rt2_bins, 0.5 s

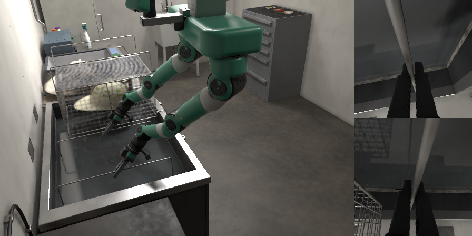R 452 -483 777, 69 11 -72, -9 99 6, 6. L 418 -99 778, 68 14 -72, -9 99 11, 6. Base. Camera 361 1061 1686, -19 -85 -49, -97 24 -6

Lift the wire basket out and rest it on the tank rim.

0 136 129 153 128 128 128 254 136 129 154 128 128 128 254 128 128 128
